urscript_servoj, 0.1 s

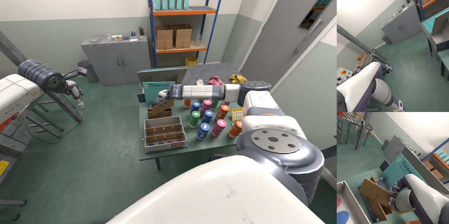R joints 59 61 -79 102 34 -49 60, 600 -304 183, 13 0 -99, 99 0 13, 0, tips 15 39 124, 24 52 126, 6 53 125, -10 43 56, -22 42 51. L joints 87 28 -83 81 -124 74 -124, 692 108 350, 0 0 -100, -100 0 0, 96, tips 15 12 123, 21 -106 124, 4 -106 125, -13 -107 122, -28 -104 102. Torso joints 828. Base. Camera 115 -41 736, 55 -35 -76, -53 -85 0
servoj([1.0320, 1.0638, -1.3755, 1.7873, 0.5877, -0.8506, 1.0525]) # right
rq_move(255) # right
set_thumb([0.015, 0.039, 0.124]) # right
set_index([0.024, 0.052, 0.126]) # right
set_middle([0.006, 0.053, 0.125]) # right
set_ring([-0.010, 0.043, 0.056]) # right
set_little([-0.022, 0.042, 0.051]) # right
servoj([1.5193, 0.4828, -1.4406, 1.4147, -2.1572, 1.2851, -2.1642]) # left
rq_move(0) # left
set_thumb([0.015, 0.012, 0.123]) # left
set_index([0.021, -0.106, 0.124]) # left
set_middle([0.004, -0.106, 0.125]) # left
set_ring([-0.013, -0.107, 0.122]) # left
set_little([-0.028, -0.104, 0.102]) # left
set_torso([0.828])
set_base([0.000, 0.000, 0.0000])

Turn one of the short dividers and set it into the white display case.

servoj([1.0464, 1.1470, -1.4166, 1.8405, 0.7031, -0.7068, 0.8559]) # right
set_thumb([0.016, 0.049, 0.120]) # right
set_index([0.022, 0.046, 0.123]) # right
set_middle([0.006, 0.049, 0.123]) # right
set_ring([-0.010, 0.043, 0.055]) # right
set_little([-0.021, 0.041, 0.051]) # right
set_base([0.000, 0.000, -0.0003])
